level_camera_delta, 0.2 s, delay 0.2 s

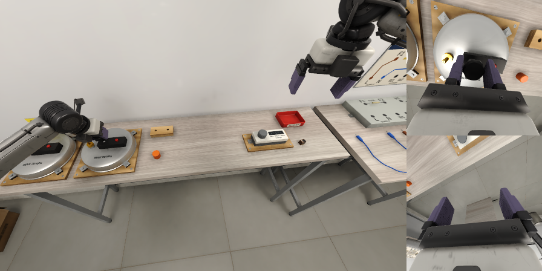R 284 224 333, 0 100 0, 99 0 -16, 94. L -421 473 382, -4 93 37, 99 0 12, 41. Base. Camera 592, 0 78 62, 100 0 0

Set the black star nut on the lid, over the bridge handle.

R500500500 L500509500500500500494 B500500500
